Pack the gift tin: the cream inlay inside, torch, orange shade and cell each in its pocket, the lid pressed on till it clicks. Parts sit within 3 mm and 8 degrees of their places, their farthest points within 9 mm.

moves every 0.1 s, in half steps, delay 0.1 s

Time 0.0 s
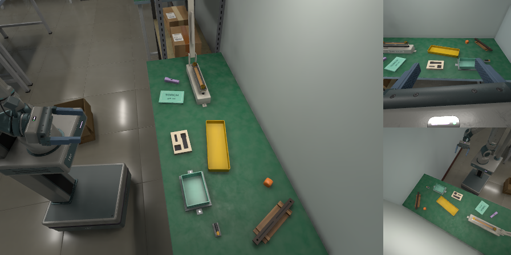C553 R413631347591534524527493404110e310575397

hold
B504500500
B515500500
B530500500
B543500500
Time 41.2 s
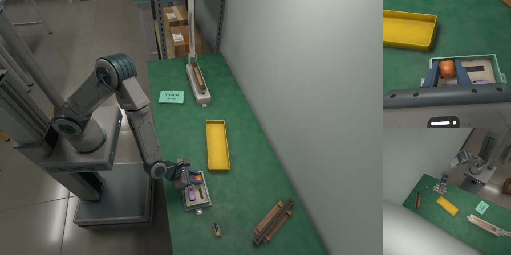C553 R508715339572568513520497402031e443601375

R500510500504500497500
R498508499
hold
R500502500
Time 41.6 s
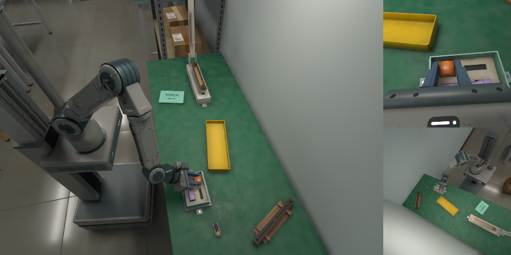C553 R508717339574566515520500402031e446604373

hold
hold
R500500500500500500510
R500500500500500500506
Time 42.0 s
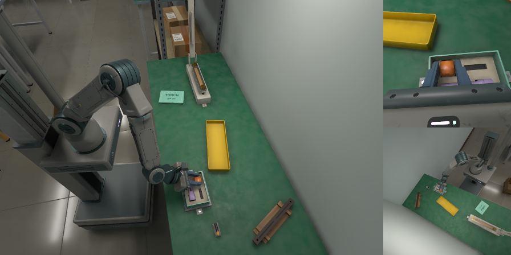C553 R508718339574566515520500402031e446604373

hold
hold
R500496500
R500492500
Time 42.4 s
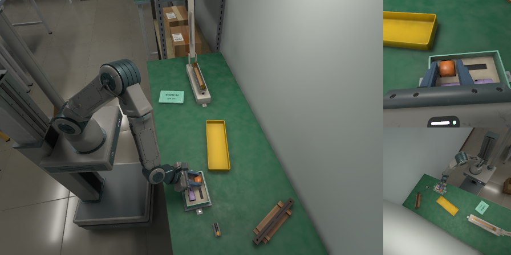C553 R508717339574566515520500402037e446604373

R500484496
R505476487
R511470472499500502500
R515468454500500504500
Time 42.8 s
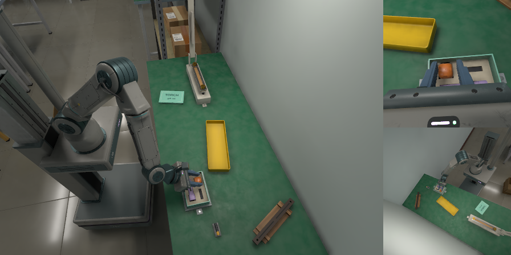C553 R509714337574566515520500402037e444602373

R520474433499500506523
R525482416499500506500
R531490408498498508500e519532465
R533496404498498508500e525542461
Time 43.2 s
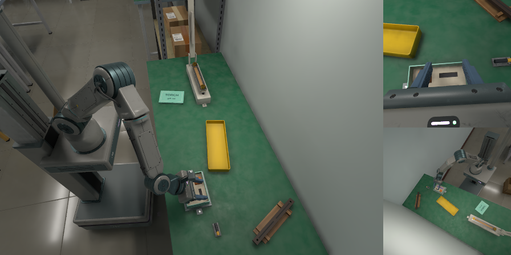C553 R513709322571569515521500402060e443603368

R532502406496500507500e527548458
R530508405497500505500e527554453
R529512411499500506500
R525514418499500506500
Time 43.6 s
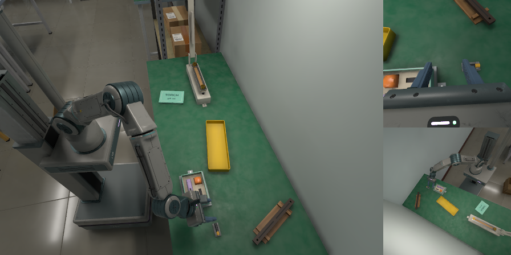C553 R520710300566574515522500402060e450616356

R520512436498500504500
R515510456498500504500
R509506475
R504502488
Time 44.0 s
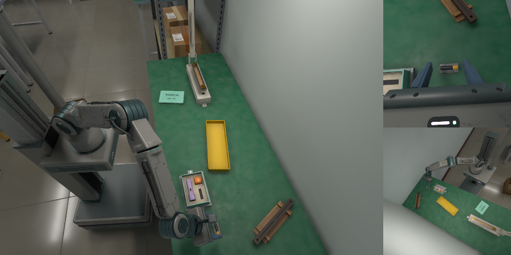C553 R524712289563576515522500402060e452624350

hold
R501500498
hold
R500500500
hold
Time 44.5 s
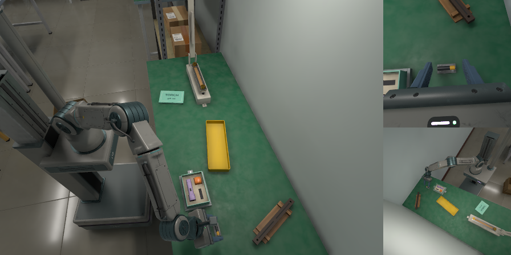C553 R524713289564576514522500402060e452624349

hold
R502504501
R504510505
R506520506500502500500
R506524506
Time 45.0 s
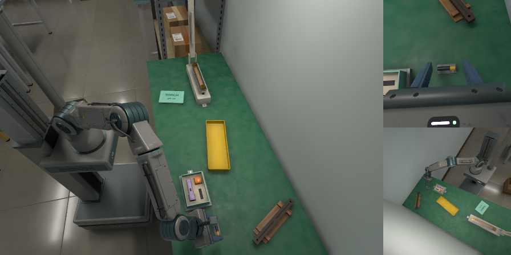C553 R524714289564576514522500402060e452624349

R504526505500502500500
R503524504
R502516501
R502508501
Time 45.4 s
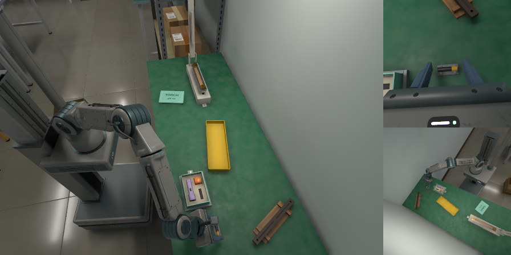C553 R525719290564576513520500402060e454627349

R500504500
hold
hold
R500500500500500500481
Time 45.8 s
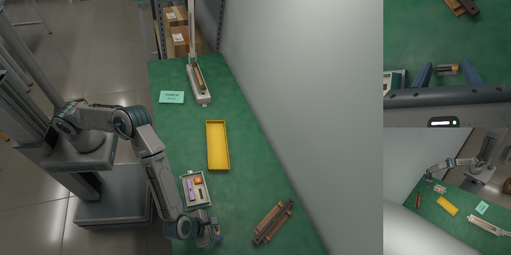C553 R525720290564576513520500402060e454628349

hold
hold
hold
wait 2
R499494502
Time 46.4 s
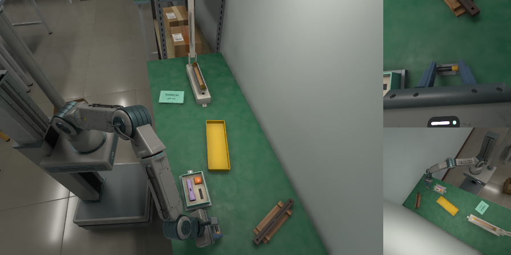C553 R525720290564576513520500402043e454628349

R496486507
R490472519
R480464533e491458534
R468458551
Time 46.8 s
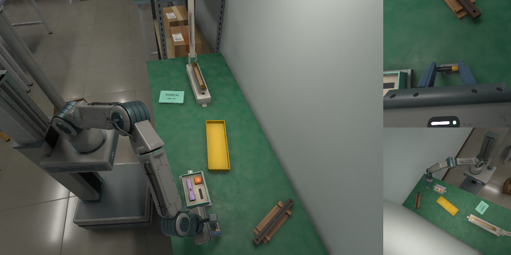C553 R524716293564576513520500402043e453624350

R458460566
R451468580
R448480585500500500500
R450494585
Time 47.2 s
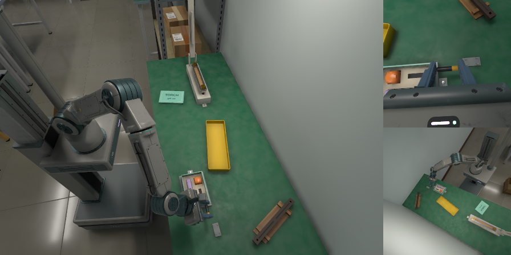C553 R515709307564576513520500402043e448611360

R455502576e475460543
R465506556
R477508540
R487506520
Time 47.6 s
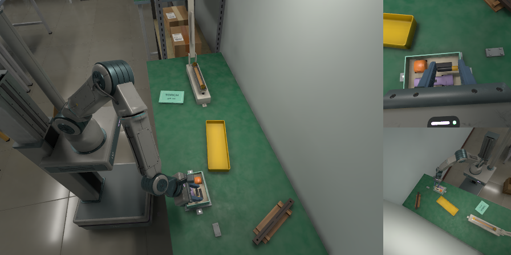C553 R507709321564575513520499402043e442602369

R495502509
hold
hold
hold
R508506502504500502500
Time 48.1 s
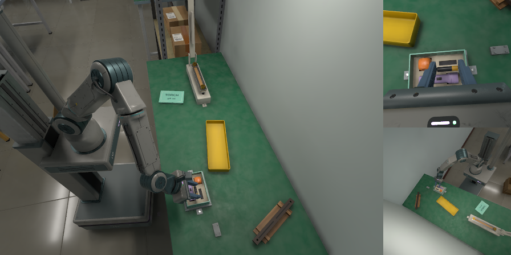C553 R506709323564576513520500402043e441600370

R516512504506500501500
R525520504506502501500
R528526503506502501500
R519526503
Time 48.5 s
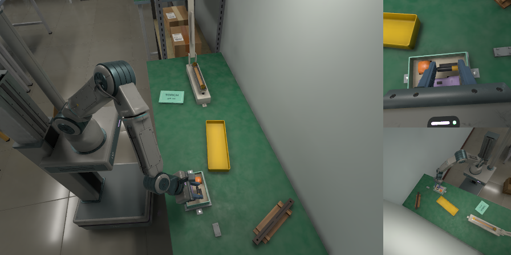C553 R509712324564576515520503402043e444603369

R506522501502500501500
R500512500
R501508498
R501506498
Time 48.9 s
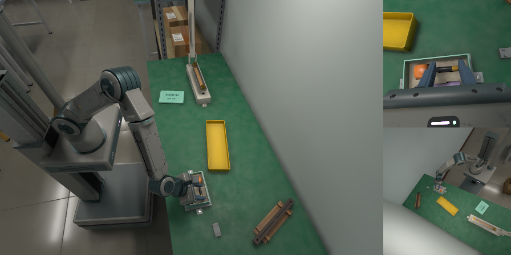C553 R511716324563576517520505402043e447607368

R499504497498500499500
R500502500496500498500
R500504500494500499500
R499504502494500499500
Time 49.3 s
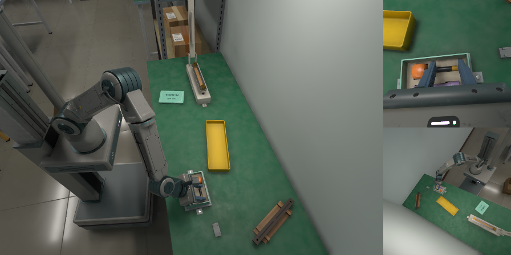C553 R511717324564576515520503402043e447607368

R499504502494500499500
hold
hold
hold
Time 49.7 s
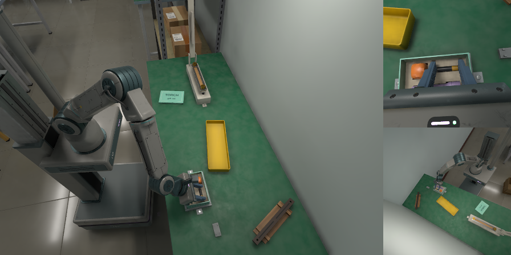C553 R511718324564576513520500402043e447607369

R500500500500500500507
hold
hold
hold
R500496500
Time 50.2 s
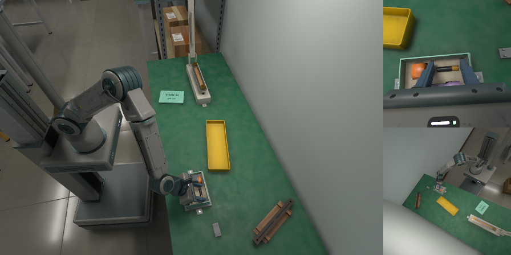C553 R511718324564576513520500402050e447607369

R500490500
R501482507
R501474519
R503472538501502503500
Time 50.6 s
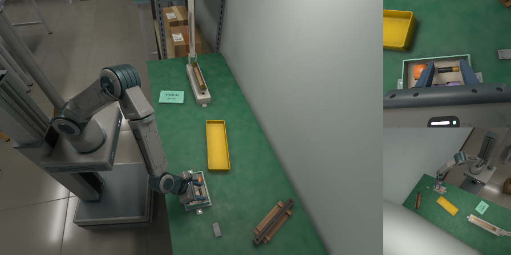C553 R511715326564576513520500402050e445604371

R502472560500504504500
R502478581500504504540e476466558
R503484597499504506540
R499490604499504506540
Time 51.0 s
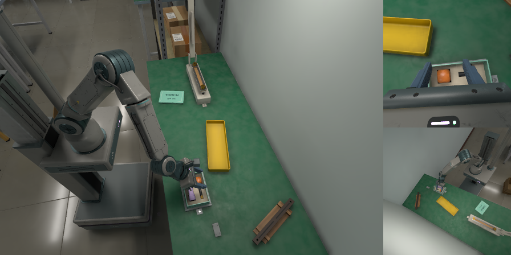C553 R512710339562577511517500401077e441599378

R495490608499504506520
R491492606500504504500
R490494608500504504500
R486496608500504504500
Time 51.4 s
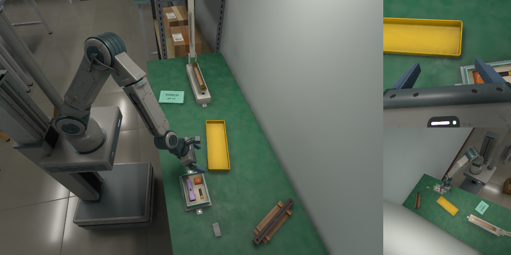C553 R511708364559580508514500401110e433591392

R482496606500504504500
R479498607500504504500
R478498606500504504500
R473500606500504504500
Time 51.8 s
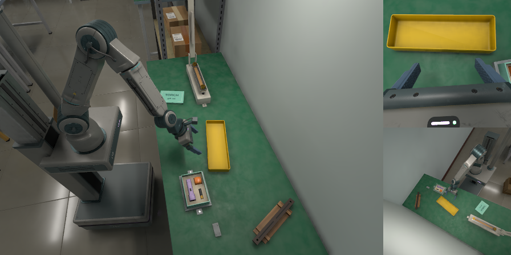C553 R507708387557582506510500401110e425588402

R470500604499504502500
R468500603499504502500
R466500602500504500500
R463502600502504501500
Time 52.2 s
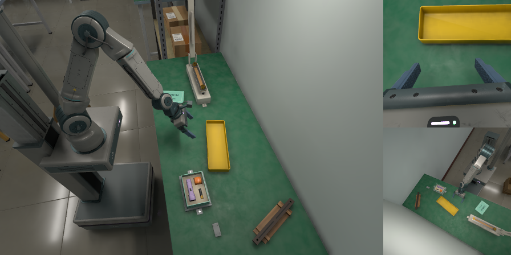C553 R501707406556583504508500400110e419587412

R458502600500504500500
R457502597500504500500e442512580
R455502598500504500500e434516581
R451504596500504500500
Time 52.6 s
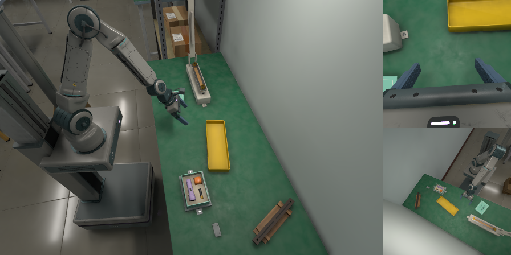C553 R491708429556583502504500400110e405589431

R449504595501506498500
R446506593499506497500
R444506593500504496500
R441508589500504496500
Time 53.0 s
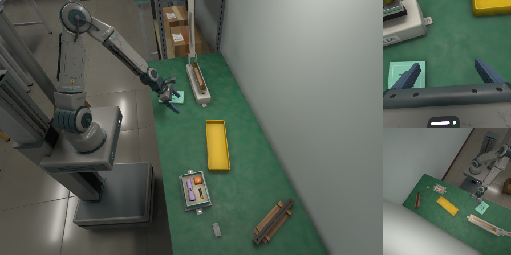C553 R482709447557582500500500400110e394592441

R438510587499504497500e436520536
R439512581499504497500e445516527
R443510574500504496500e450516521
R450510560e462512516
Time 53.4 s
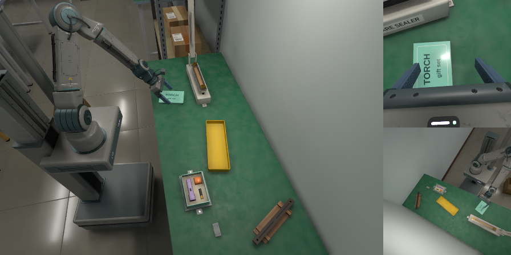C553 R468711467560580498497500400110e378597450

R463508544501502498500e476508510
R478506524501502498500e488504505
R490502510e495504502
R498500504e497502501
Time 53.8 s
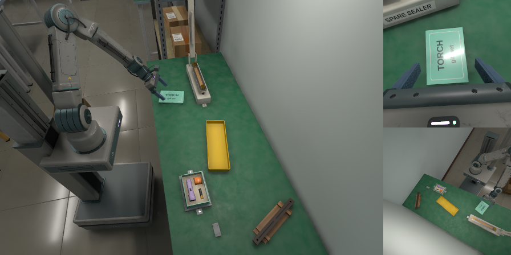C553 R462713473561579497496500400110e374598452

hold
R500500500
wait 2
R507504499
R516508500
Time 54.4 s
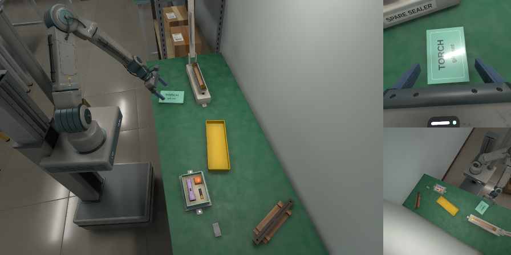C553 R463713473561579497496500400110e374599452

R530516500
R538520500
R538526500
R531528501
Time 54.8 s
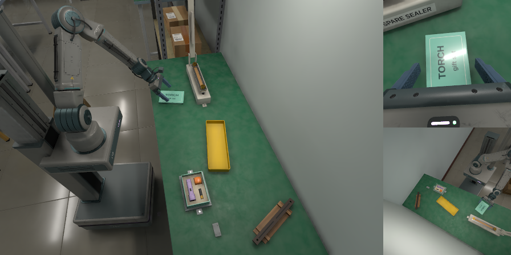C553 R470717473561579497496500400110e380603456

R521526500
R510524498
R503518499
R500512500
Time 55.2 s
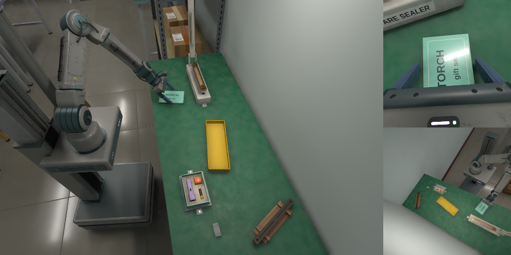C553 R472722473561579497496500400110e381608460

hold
hold
hold
R500500500500500500484
R500500500
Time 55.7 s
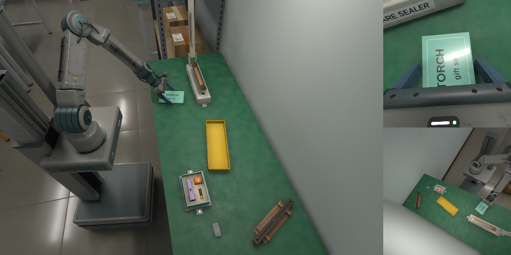C553 R472723473561579497496500400110e381608461

hold
hold
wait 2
R500494496
R502486492499502502500
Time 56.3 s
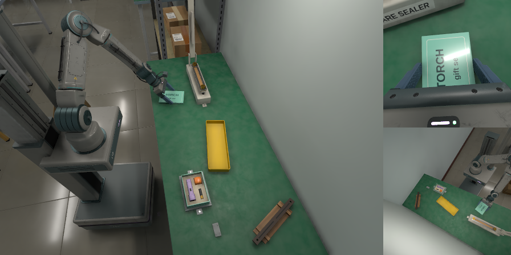C553 R472723473561579497496500400100e381608461

R506478476501508503500
R510472456502512505500
R514468431501518507500
R519468413502524510500
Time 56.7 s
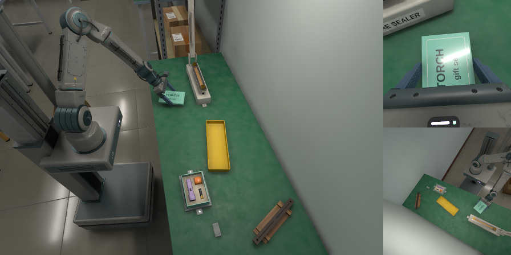C553 R474717464558581493487500401100e387600453

R522472399502530513500
R522474394502530513500
R522478391502530510500
R522480390502530508500
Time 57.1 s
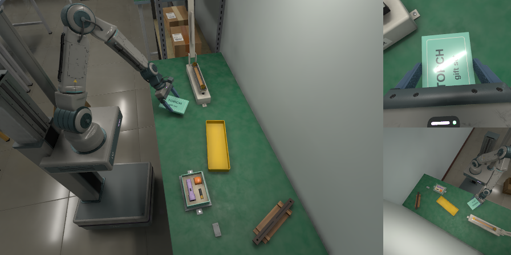C553 R478712445549586484469500405100e396592441

R524484391502532508500
R524486391503532506500
R524488391503532504500
R524488391501530503500e535488446
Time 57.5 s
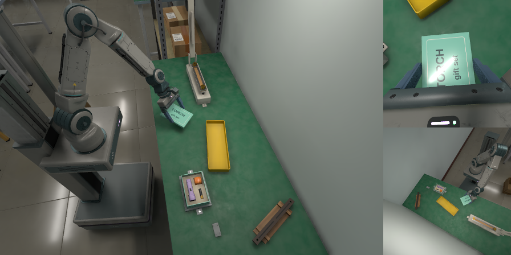C553 R483709422540588476448500414100e405587428

R524490391499530502500e538492450
R525492389500532500500e534498462
R524494391498532499500e534502466
R524496391496532498500e537506465
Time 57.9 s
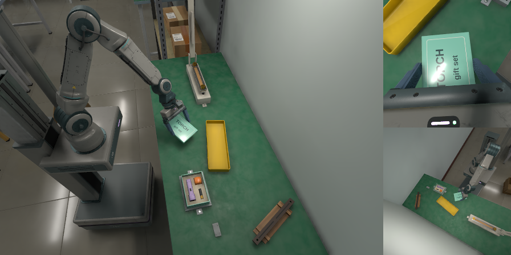C553 R488707399533589468430500428100e413585418

R527498390496532495500
R525500389496530495500
R524502391493530496500
R525502389491530495500e545522479
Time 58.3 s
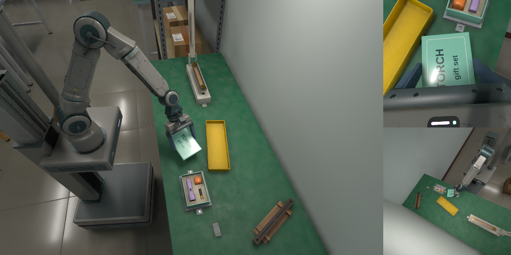C553 R494707373526587457414500448100e423588411

R525506389489532494500
R524508391489532494500
R522508399489528494500
R519508408490526497500e548530473
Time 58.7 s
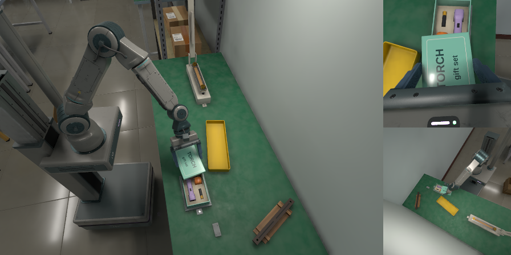C553 R499708350518582446405500469100e434595407

R515508429492520498500e537524472
R510506451495514497500
R504504475
R503500490498502499500
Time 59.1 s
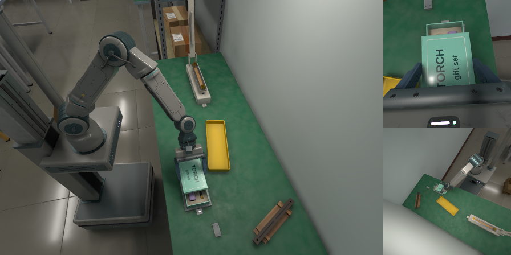C553 R501710339513580441402500479100e439598403

hold
hold
hold
hold
R502500492
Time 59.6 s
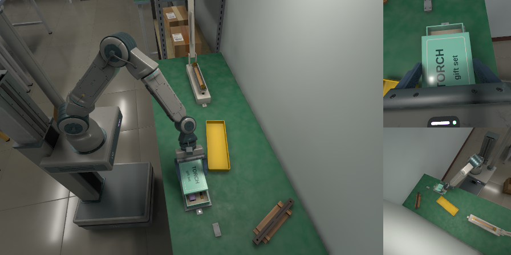C553 R501710338513580441402500480100e440599403

R504502480501500503500
R509504466502500505500
R511504458502500505500
R510506460503500504500
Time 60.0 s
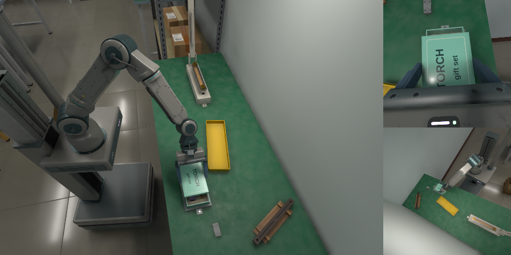C553 R502710334511580441402498480100e442600399

R509506466501500503500
R507506479
R503508490
R499508497
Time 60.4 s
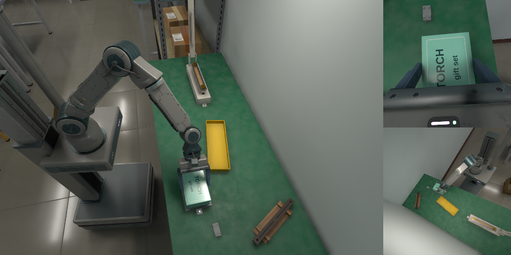C553 R504712327509581442402496480100e445602394

R497506501
hold
R497502501499500497500
R497506501498500495500
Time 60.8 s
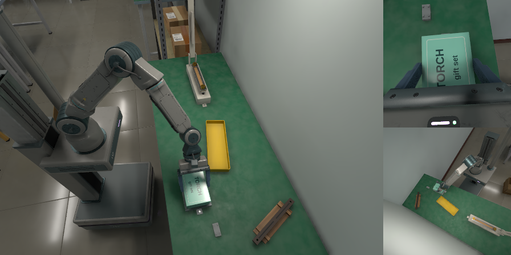C553 R504713327509581442402497480100e445603394

R499508502498500495500
R501510503499500497500
R500512500
R500510500500500500500
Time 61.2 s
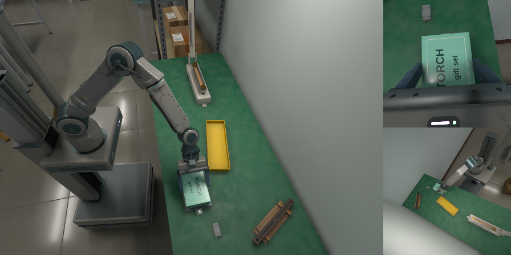C553 R503714327512580441402499480100e446604397

R500508500
hold
R500504500500500500500
hold
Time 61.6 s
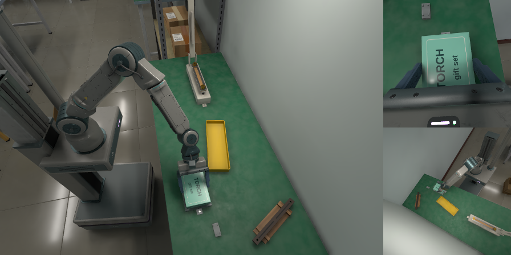C553 R503716327512579440402500480100e447605397

hold
R500504500500500500510
hold
hold
hold
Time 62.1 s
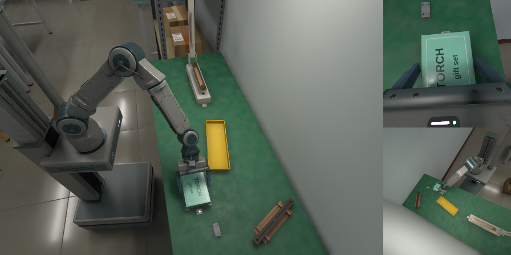C553 R504716327512579441402500480110e447605397

hold
R501494498
R501490498
R500484500
R500480500
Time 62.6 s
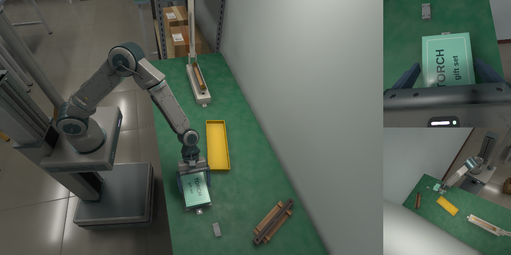C553 R504715327512579440402500480110e446604397

R500482500
R500488500
R500494500
hold
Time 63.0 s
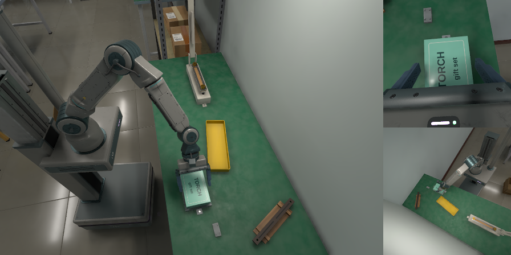C553 R504712327512579440402500480110e444602396

hold
R500500500500500500464
hold
hold
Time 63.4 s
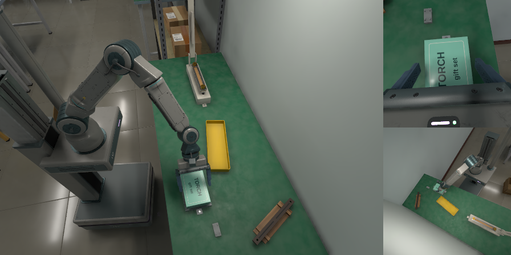C553 R504711327512579440402500480095e444602396

hold
R500502500
R500504500
R500508500
